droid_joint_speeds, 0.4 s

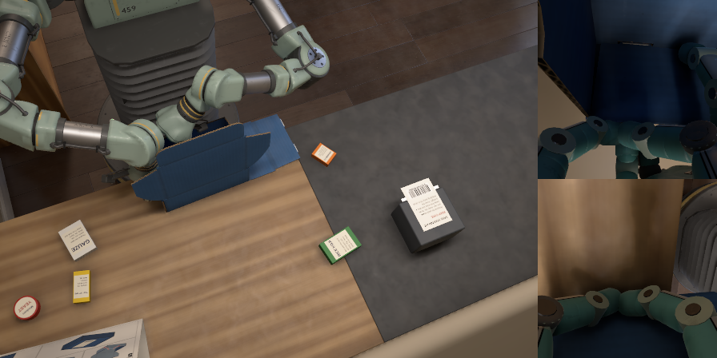R joints 101 28 -107 98 -107 93 69, 492 -120 860, -5 0 -100, -87 49 4, 7, tips 0 -13 144, 5 -3 140, -14 5 145. L joints 66 20 -65 115 -130 76 103, 441 -115 919, 11 -75 -65, 82 44 -37, 0, tips 0 0 138, 1 -9 143, -8 -5 145. Torso joints 276. Base. Camera 1010 -113 2024, -34 20 -92, 37 93 6

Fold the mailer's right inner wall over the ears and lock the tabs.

[-0.02, 0.00, 0.00, 0.00, -0.01, -0.02, 0.01, 1.00, 0.000, 0.000, 0.000, -0.003, -0.004, -0.002, 0.004, 0.002, 0.001, -0.02, 0.00, -0.01, -0.01, -0.01, -0.01, -0.01, 0.75, 0.000, 0.000, 0.000, 0.000, 0.000, 0.000, 0.000, 0.000, 0.000, 0.000, 0.000, 0.000, 0.000]
